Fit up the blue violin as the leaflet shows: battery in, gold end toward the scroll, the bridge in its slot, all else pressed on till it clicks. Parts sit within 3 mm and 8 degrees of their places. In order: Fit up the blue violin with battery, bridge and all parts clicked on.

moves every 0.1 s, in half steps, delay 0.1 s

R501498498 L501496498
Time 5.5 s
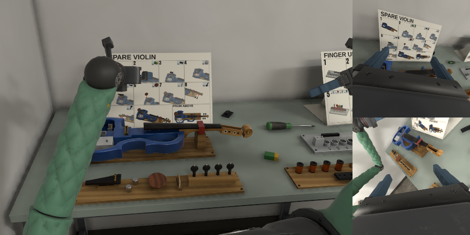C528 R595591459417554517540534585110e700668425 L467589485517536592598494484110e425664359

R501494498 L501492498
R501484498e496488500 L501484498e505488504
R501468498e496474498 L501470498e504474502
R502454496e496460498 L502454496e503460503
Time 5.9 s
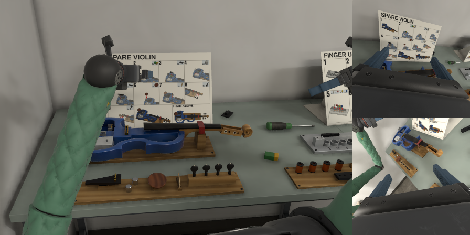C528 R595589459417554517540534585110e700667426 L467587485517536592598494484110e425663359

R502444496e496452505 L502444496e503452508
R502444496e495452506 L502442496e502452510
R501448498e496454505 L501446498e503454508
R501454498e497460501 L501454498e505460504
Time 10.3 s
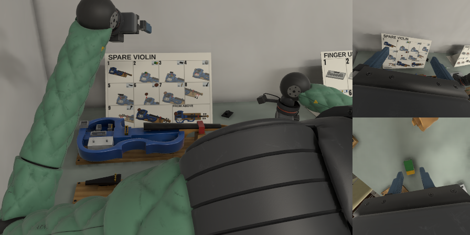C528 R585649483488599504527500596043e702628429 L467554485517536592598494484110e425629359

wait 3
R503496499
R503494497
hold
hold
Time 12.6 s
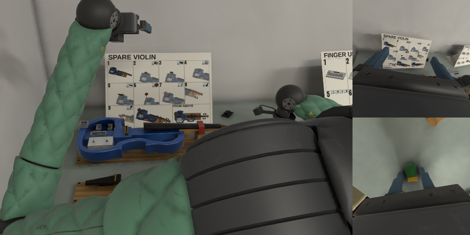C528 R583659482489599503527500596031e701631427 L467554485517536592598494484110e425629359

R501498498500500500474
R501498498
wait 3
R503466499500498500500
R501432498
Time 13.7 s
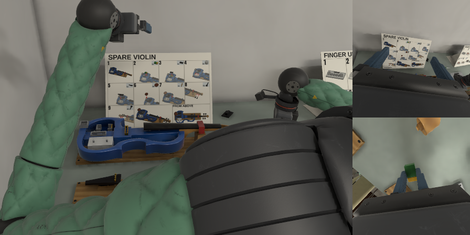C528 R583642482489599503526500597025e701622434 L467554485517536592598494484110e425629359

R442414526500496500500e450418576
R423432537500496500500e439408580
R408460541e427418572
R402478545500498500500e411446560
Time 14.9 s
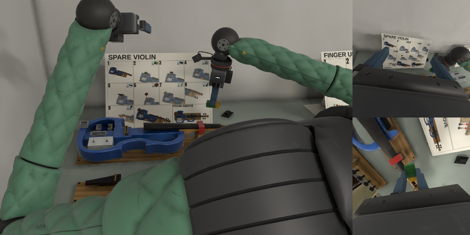C528 R530622507489599501519501598025e652595463 L467554485517536592598494484110e425629359

R401498547502496501500
R401496547
R399498548501498503500
R401498547501498503500e363474487
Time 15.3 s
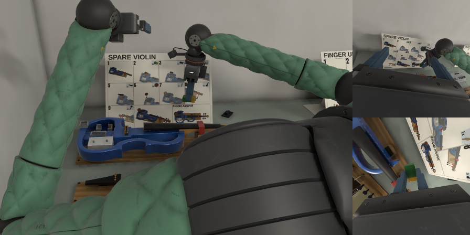C528 R509622518489599501517501599025e629589465 L467554485517536592598494484110e425629359

R406500547
R414500544502498501500
R427502539
R444502531502498501500
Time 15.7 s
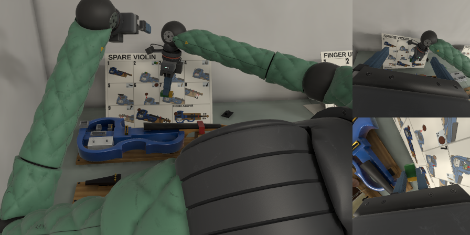C528 R489622528488599500515502599025e605582463 L467555485517536592598494484110e425629359

R466504522
R480502515502498501500
R492506512
R496504509
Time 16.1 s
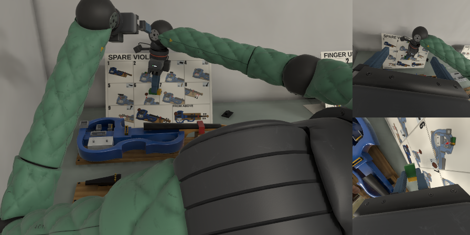C528 R480623533488599500514501599025e591577459 L467554485517536592598494484110e425629359

R500502504
hold
hold
hold
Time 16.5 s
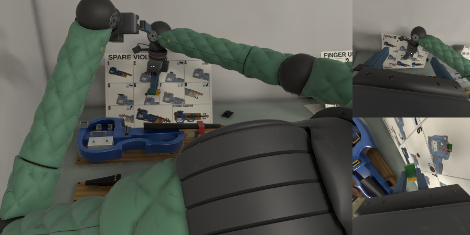C528 R479624535488599501514501599025e588576458 L467554485517536592598494484110e425629359

B500500501
B498496510
R502496496 B495489527
B492481544
B490476557
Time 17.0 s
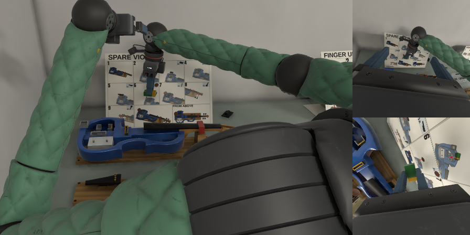C528 R473625531488599500510501599025e585576458 L462555481514536592599494487110e425629353

B490474563
B490475561
B491479552
B493485538
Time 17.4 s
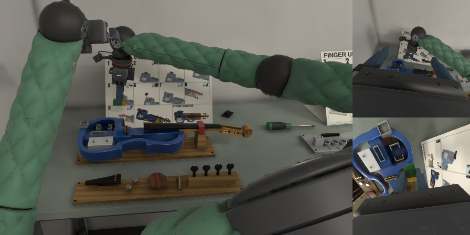C528 R448624507488599499494501600025e570576455 L446554455499536593600494504110e430629325

B496492520
hold
hold
hold
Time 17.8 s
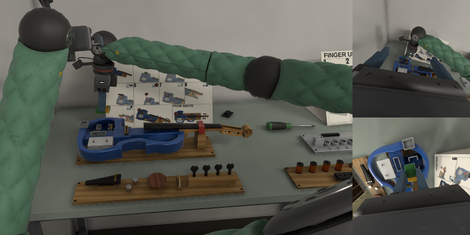C528 R438624497488599498487501599025e563576452 L440555445492536593599494511110e434629313

hold
hold
hold
hold
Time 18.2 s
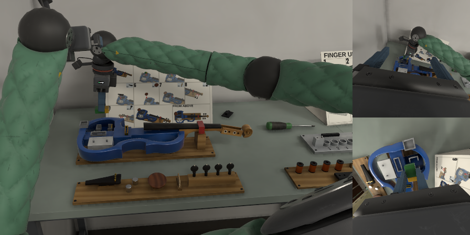C528 R438624496488599498487501599025e564576452 L440554445492536593599494511110e434629313

hold
hold
hold
R506520502
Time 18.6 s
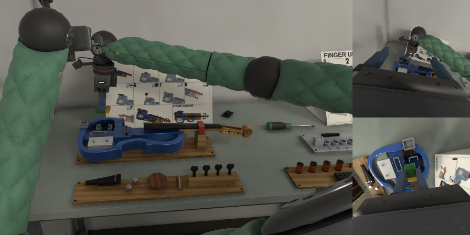C528 R438624497488599497487501599025e564576452 L440554445492536593599494511110e434629313

R504546508
R504552508502500501500
R502538504
R503522503
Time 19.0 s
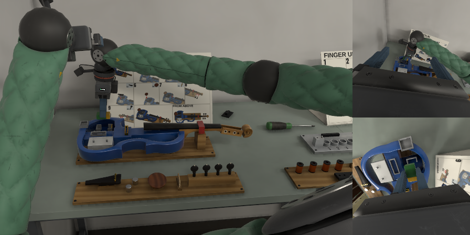C528 R438632498488599497487501599025e563579451 L440554445492536593599494511110e434629313

R504512498
R505506497
R507504498
R504500498
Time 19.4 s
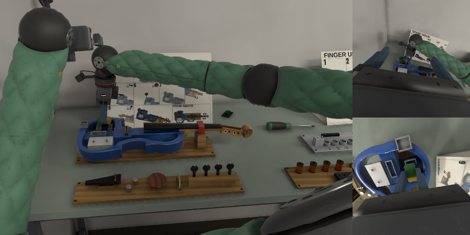C528 R438636499488599498487500599025e563581450 L440554445492536593599494511110e434629313

R504500498
hold
R504498498
hold
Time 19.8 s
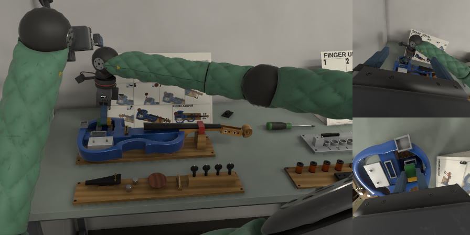C528 R438637499488599498487500599025e563581450 L440554445492536593599494511110e434629313

hold
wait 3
R505494497
hold
hold
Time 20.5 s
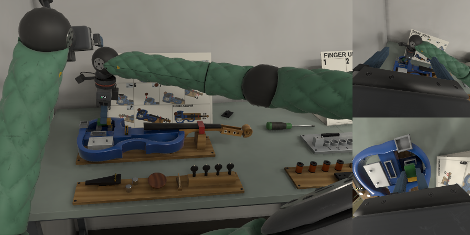C528 R438637499488599498487500599025e563581450 L440554445492536593599494511110e434629313

R505496497
hold
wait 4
R504496498500502500500
R501496498
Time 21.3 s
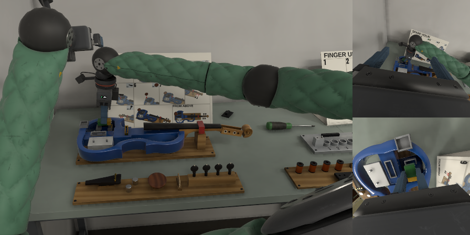C528 R438637499488599498487500599025e563581450 L440554445492536593599494511110e434629313

R500498500
R501502498
R504506498
R504506498
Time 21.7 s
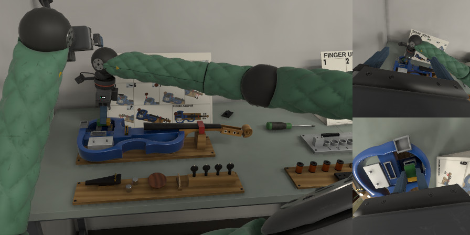C528 R437638499488599498488500599025e562581449 L440554445492536593599494511110e434629313

R504506498
R505508497
R505508497
R505508497
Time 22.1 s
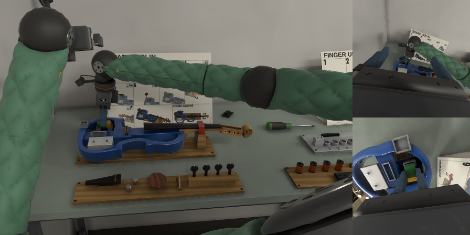C528 R437641499488599498487500599025e561582449 L440554445492536593599494511110e434629313

R505508497
R505506497
R505506497
R507506498 L504496498
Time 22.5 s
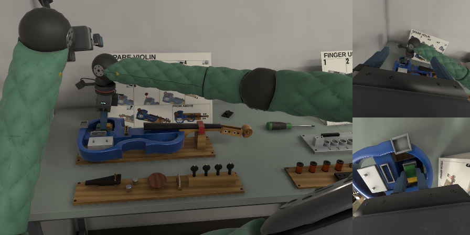C528 R437643499488599498487500599025e561583448 L440554445492536593599494511110e434629313

R507508498
R507508498
R505506497
hold
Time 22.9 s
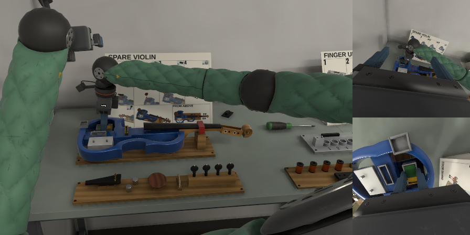C528 R437645499488599498487500599025e561584448 L440554445492536593599494511110e434629313

hold
hold
R505496497
hold
hold
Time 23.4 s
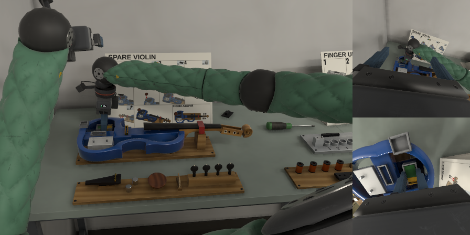C528 R437645499488599498487500599025e561584447 L440555445492536593599494511110e434629313

hold
R505494497
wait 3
R505496497500500500515
R505496497500500500508
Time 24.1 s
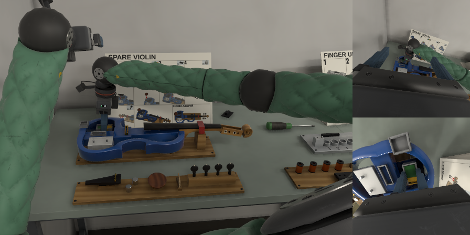C528 R437645499488599498487500599025e561584448 L440555445492536593599494511110e434629313

hold
hold
hold
hold
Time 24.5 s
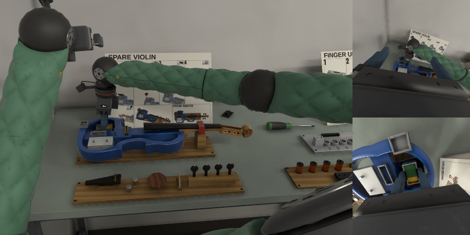C528 R437646499488599498487500599033e561584448 L440554445492536593599494511110e434629313

hold
hold
R505470497
R505446497
R510424498502504501500
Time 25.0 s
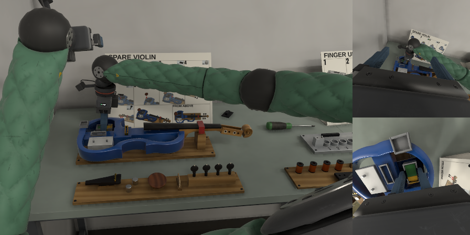C528 R437642499488599498487500599033e561583448 L440555445492536593599494511110e434629313

R520422498500508503500
R548420496502512504500
R577430492503514505500
R604452491503514505500
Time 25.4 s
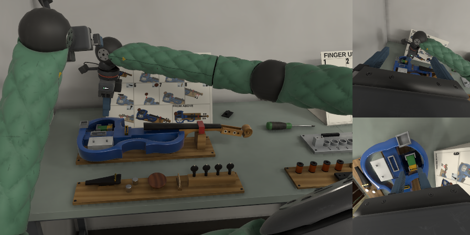C528 R443627498486599501494498600033e569579455 L440555445492536593599494511110e434629313

R613476488499512504515e603538548
R615492485499512504500e604546538
R615498485500512503500e605544531
R619498493500512503500
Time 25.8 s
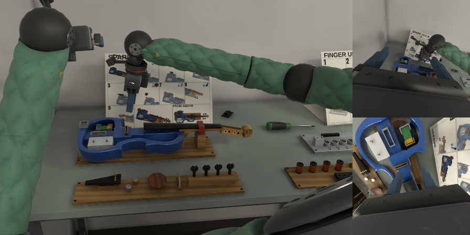C528 R465623496483598504503496600048e595586468 L440554445492536593599494511110e434629313

R618498503500512503500
R618500516499512504500
R617500526500514506500
R614500539500514506500
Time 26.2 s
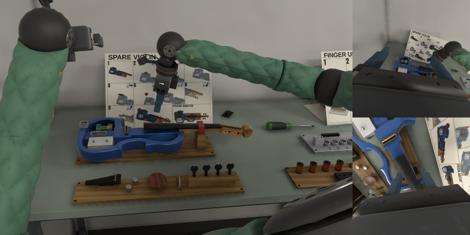C528 R489622497480598506512496599048e620592475 L440554445492536593599494511110e434629313

R608498549500512506500
R603500558499512504500
R596500566500512503500e571510500
R590498574502512504500
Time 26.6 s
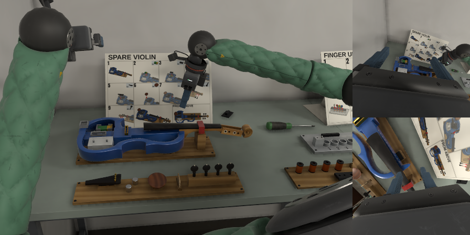C528 R510623508477597509521496598048e642594477 L440554445492536593599494511110e434629312

R586498578502510504500
R582496583500510506500
R579496586500510506500
R577496589500510506500
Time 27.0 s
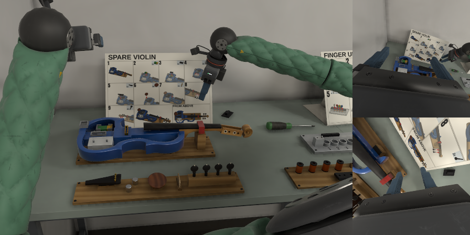C528 R527623524474596511528496596048e657594476 L440554445492536593599494511110e433630312

R575496590502512504500
R572500588502512504500
R575506590500512506500
R569524582500512506500
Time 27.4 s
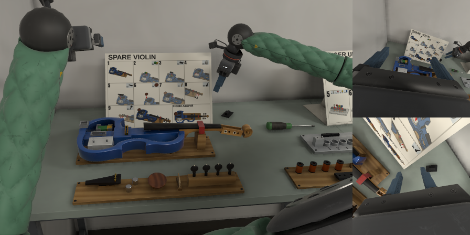C528 R542623543472595514536497593048e667592476 L440554445492536593599494511110e433630312

R564546576502514507500
R547572556502514507500
R533586538501512508500
R517580520500510506500
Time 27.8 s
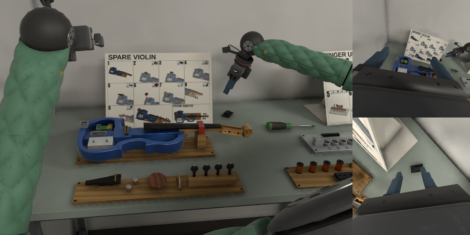C528 R554634558469594517545499589048e673595474 L440554445492536593599494511110e433630312

R509562508502508504500
R500540500
R500526497502504501500
R500514497
